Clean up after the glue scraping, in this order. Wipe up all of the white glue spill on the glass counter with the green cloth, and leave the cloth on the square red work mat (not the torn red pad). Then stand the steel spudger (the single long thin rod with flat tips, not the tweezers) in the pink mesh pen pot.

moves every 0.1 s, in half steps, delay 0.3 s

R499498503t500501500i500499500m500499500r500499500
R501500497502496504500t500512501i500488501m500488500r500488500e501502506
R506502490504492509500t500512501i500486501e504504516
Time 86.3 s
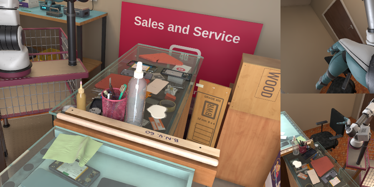C529 R404547508480527406403479514096t515488623i521606624m504606625r487607622e359497569

R513504480510486515500t500514501i500487500m500488500r500489500e504504521
R517508471512480521500t500513500i500488500m500488500r500488500e502504517
R519510466514476524500t500512500i500489500m500488500r500488500e498502510
R519510462515476526500t500505500i500495500m500490500r500490500e496502506
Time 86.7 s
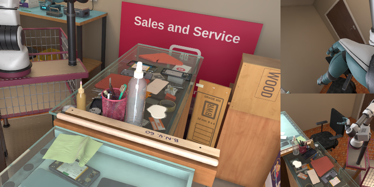C529 R405548505484530406404473508077t515501624i521591625m504594625r488595622e360497572

R521510461515476526500t500504500i500497500m500495500e496502511
R522510462515474526500t500503500i500498500m500500499e493502508
R522510462517474525500t500511499i500493499m500499499
R520510463517474525500t500502500i500498500m500498500
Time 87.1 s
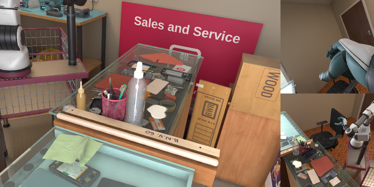C529 R410551497493538408411456489056t515511625i521582625m504581625r488582622e360497574

R520512463515474526500t500498500i500501500m500499501
R522512462513474527500e488496486
R522514460513474527500i500502500e490496485
R522514460513474527500e492498493
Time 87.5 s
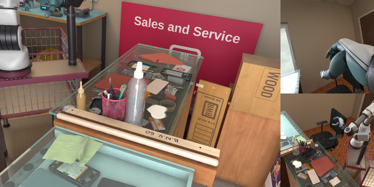C529 R414554489502548412424443467049t515516624i521578625m504580625r488581622e357497573

R521514461512472525500e493500499
R521514461512472525500e493500499
R522516460511472526500e496500496
R522516460511472526500
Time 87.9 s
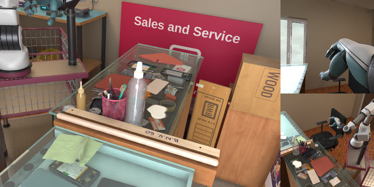C529 R419558480507557418444434449052t515513624i521580625m504581626r488581622e356497570

R521516461511472526500
R522518462510472524500
R522520460508472525500
R522522460508470525500
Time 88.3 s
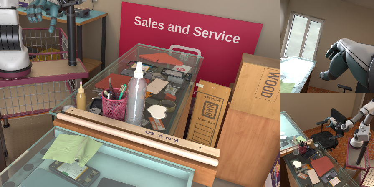C529 R424562471511566426469431434052t515513624i521580625m504581626r488581622e355496569

R521522461505470524500
R521522461505470524500
R522524458505470524500
R522524460504468522500
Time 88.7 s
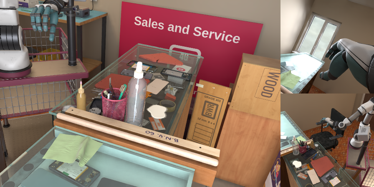C529 R429567463513572432497432427052t515513624i521580625m504581626r488581622e356496564

R522526460503468523500
R521528461502468521500
R521530461502468521500
R522530462501468520500
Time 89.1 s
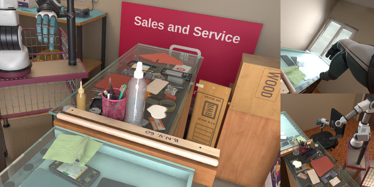C529 R434573454514577438525436427052t515513624i521580625m504581626r488581622e358495556

R522532460501466520500
R522532460501466520500
R523532457500466522500
R525536456501468524500
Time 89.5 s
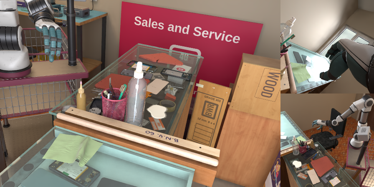C529 R438581445516580442551443435052t515513624i521580625m504581626r488581622e360495544

R527538451501470524500
R531540449501470524500
R534546443501470524500
R536548442501472524500
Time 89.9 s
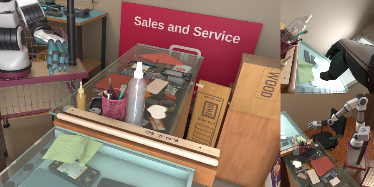C529 R443589436515583446573454449052t515513624i521580625m504581626r488581622e362497528

R543554434501472529500
R548556429500474531500
R549560427499476530500
R550560426498480528500
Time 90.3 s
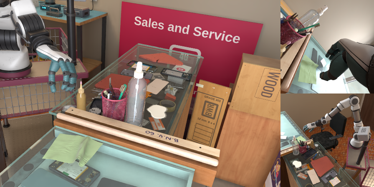C529 R450600423509586450589470466052t515513624i521580625m504581626r488581622e365504508

R542552437499486525500
R536536455498490519500
R521518474498494510500
R508506489
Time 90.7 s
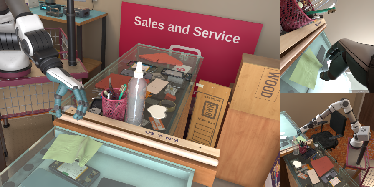C529 R460613407498587451597490480052t515513624i521580625m504581626r488581622e376515491

hold
hold
hold
hold
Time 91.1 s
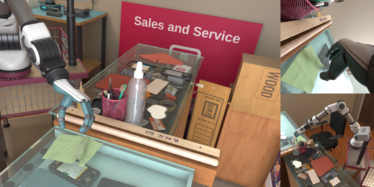C529 R462616404496587450598495482052t515513624i521580625m504581626r488581622e379519487

hold
R500494504
hold
hold
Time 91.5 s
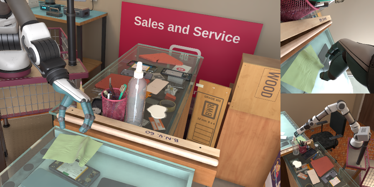C529 R462615404496587450598494482052t515513624i521580625m504581626r488581622e379519487

hold
R508518498t500505500i500495500m500494500r500495500
R513540496
R517556494t500505500i500495500m500494500r500495500
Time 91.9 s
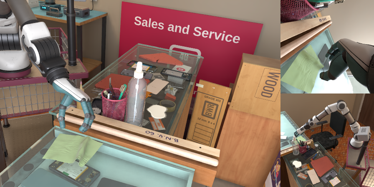C529 R462615404496587450598494482052t515513624i521580625m504581626r488581622e379518488

R517554494t500501500i500499500m500499500r500496500
R513542496t500507499i500496500m500498499
R508526498t500502500i500498500m500499500
R504516500t500506499i500497499m500497499
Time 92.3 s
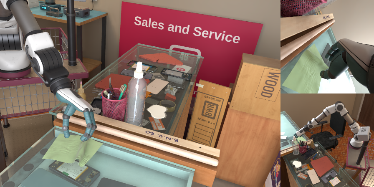C529 R465626402496587450598495482042t515518624i521575625m504574626r488575622e384524483

R503512501t500499500i500501500m500500501
R501510502m500501500
R499510503i500501501m500501500
hold
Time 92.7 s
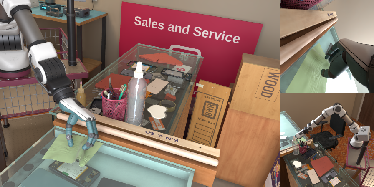C529 R467630402496587450598494482034t515523624i521572625m504572625r488574622e387526481

hold
hold
Rt500504501i500494500m500495500r500494500
hold
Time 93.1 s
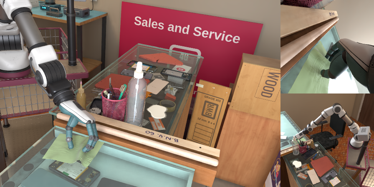C529 R466632402496586450598494482038t515521624i521573626m504573625r488574622e387527481

Rt500504500i500494499m500495500r500494500
Rt500506500i500494500m500495500r500494500
Ri500495500m500495500r500494500
Rt500505500i500495500m500495500r500494500
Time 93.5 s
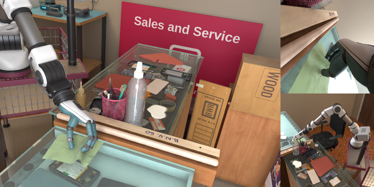C529 R466632402496587450598494482029t515524625i521568625m504568625r488568622e387527481

Rt500505500i501494500m500495500r500494500
Rt500505500i501494500m500495500r500494500
R499500503t500505500i500494500m500495500r500494500
Rt500505500i500493499m500495500r500494500
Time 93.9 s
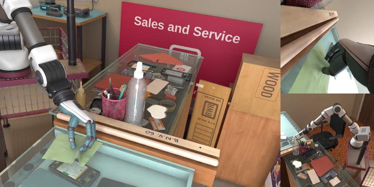C529 R467632402496586450598494482017t515530625i521563626m504562625r488560622e387527481

Rt500505500i500493499m500495500r500494500
Rt500505500i500493500m500495500r500494499
Rt500506500i500495500m500495500r500494499
Rt500506500i500493499m500495500
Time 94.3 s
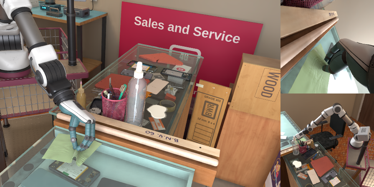C529 R467632402496586450598494482005t515536625i521556626m504556625r487553622e387527481

Rt500507500i500493498m500495500r500498500
Rt500507499m500495499
R499502503501500502500t501508497i500493498m500497498
Rt502517494i499488495m500494497
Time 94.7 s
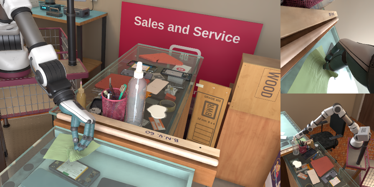C529 R467632402496586450598494482000t515540626i521553626m504551626r487547621e387527481

Rt502523492i498484494m501492497
Rt502525492m501492497
hold
Rt503525491
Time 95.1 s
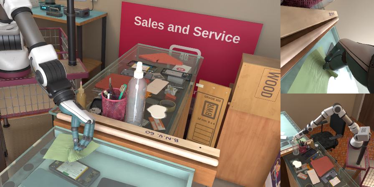C529 R467632402496587450598495482000t514539626i520551626m504549626r487547621e387527481

hold
hold
R501474502
R501450502
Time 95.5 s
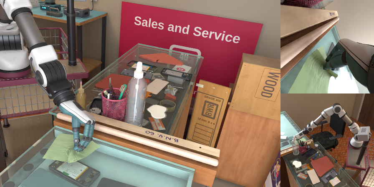C529 R466632402496587450598495482000t513540626i517552626m504549626r487547621e387527481

R503434501t503520494i503487496m501494497
R505432502499500498500t502515496i503490497m500496498
R515432504502500495500
R528432502502500490500m500496498
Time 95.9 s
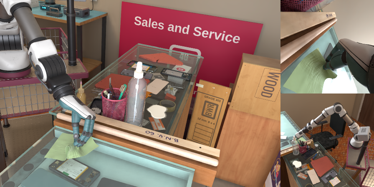C529 R467624402496587450598495482000t514539626i519552626m504549626r487547621e385524484

R549432500503498483500
R572428502504496476500
R582428499506496472500
R588430501508496471500t501517495i498490496m501495498
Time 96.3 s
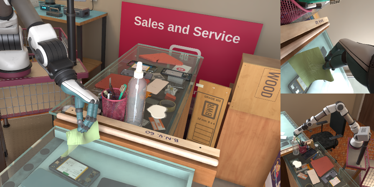C529 R473611402502587451598488483000t515539626i522552626m503548626r487547621e382521485

R587432504507496470500t501519494i498489496
R589432507505496470500t501517495
R589434512506498472500t501519494
R591438522508500476500t502521493i499487495m500494497
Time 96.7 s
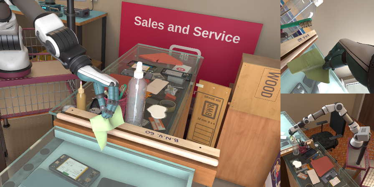C529 R492597402521587456594470484000t515540626i521552626m504549626r487547621e381526479

R594442532511502477500t501519494i499488496m500495497
R590446538513506480500t501517494i499489496
R588452548513508485500t501515495i499490496m501497498
R588456561514510488500m501497498
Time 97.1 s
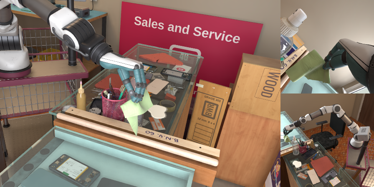C529 R511584406536585462587454482000t515539626i522552626m503548626r487547621e389531478

R580470572517514494500
R573484584518516500500i498492497
R559504591519514506500t501519495i498491497m501496499
R547522595519512511500t501517495i498492497m501497499
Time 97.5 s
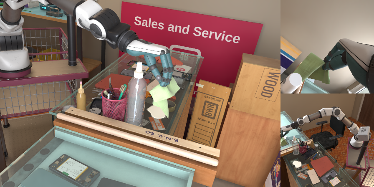C529 R530576417541586469581450470000t515538626i523550625m504547625r487547621e405530489

R534538595518512513500
R527548598518512518500t500517495
R515556593517510521500m500496498
R510564593517508521500e545512567
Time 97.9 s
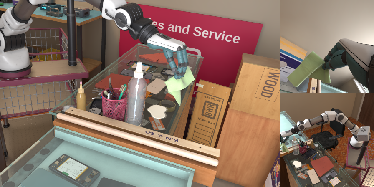C529 R540581437533592478581461456000t515539626i522551626m504548626r487547621e419529508

R504564585515508522500e537514557
R505564582514506520500e534518546
R502550564512504516500t501516495
R500534545508502512500
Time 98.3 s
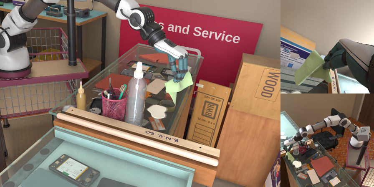C529 R542594456518598488582479447000t515540626i522552626m504548626r487547621e428530522

R498516523504502507500
hold
hold
hold
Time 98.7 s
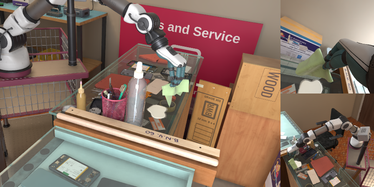C529 R542603466509599494582489444000t515540626i522552626m504548626r487547621e431533527

hold
R497496504
hold
hold
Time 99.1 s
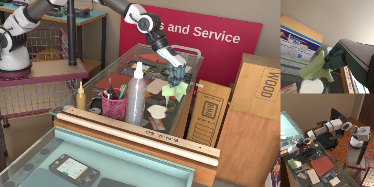C529 R542603466508599494582490444000t515540626i522552626m504548626r487547621e432533527

hold
hold
R498496501
hold
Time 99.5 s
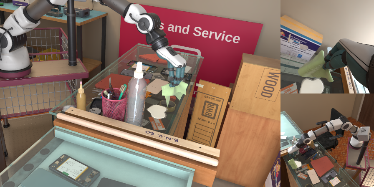C529 R542603467508599494582490444000t515540626i522552626m504548626r487547621e432532527

hold
hold
R482502518503500501500
R466506535
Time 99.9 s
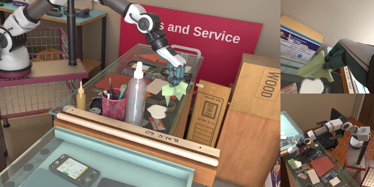C529 R542603466508599494582490444000t515540626i522552626m504548626r487547621e431533527

R456508546502502504500
R452512548503502505500
R453514545503502505500
R459514534502502504500
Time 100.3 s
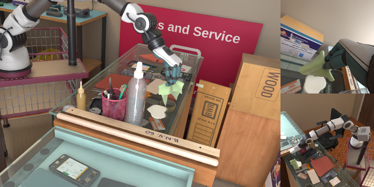C529 R537604472507600495582491443000t515540626i522552626m504548626r487547621e428528531

R477516516
R490520498501500502500
R497522486
R500520482
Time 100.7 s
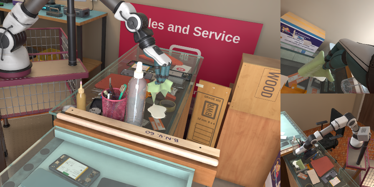C529 R529608479505600497581494442000t515540626i522552626m504548626r487547621e424523536

R503518483
R502518481
R502518481
R503518483
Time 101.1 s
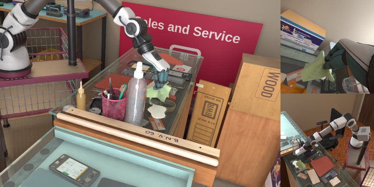C529 R529613475504600497581495442000t515540626i522552626m504548626r487547621e426525533

R501520484
R501520484
R502518481
R502518481
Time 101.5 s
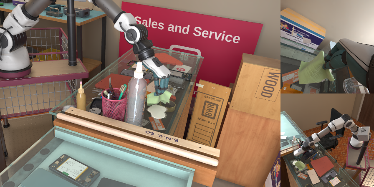C529 R530618471504600497581495442000t515540626i522552626m504548626r487547621e428528530

R502518481
R501518484
R501518484
R502520481
